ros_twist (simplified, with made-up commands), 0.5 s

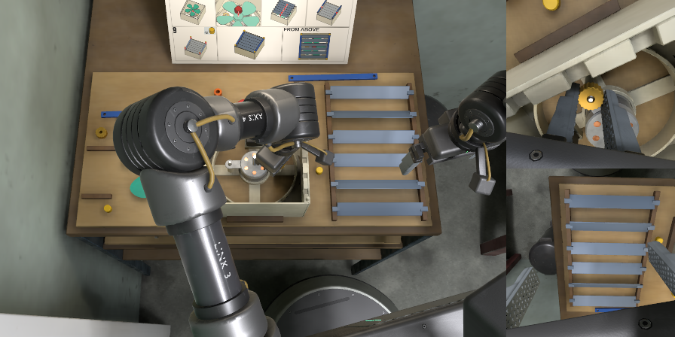R 355 -127 256, 0 0 -100, 0 100 0, 110. L 477 110 71, 0 0 -100, -58 81 0, 24. Base. Camera 168 260 1045, 30 -9 -95, -25 -97 1

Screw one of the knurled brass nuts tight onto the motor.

right_twist: {linear: {x: 0.000, y: 0.000, z: 0.000}, angular: {x: 0.00, y: 0.00, z: 0.00}}
right_gripper: {position: 0.110}
left_twist: {linear: {x: 0.001, y: 0.000, z: 0.000}, angular: {x: 0.00, y: 0.00, z: -0.52}}
left_gripper: {position: 0.000}
cmd_vel: {linear: {x: 0.000, y: 0.000}, angular: {z: 0.000}}
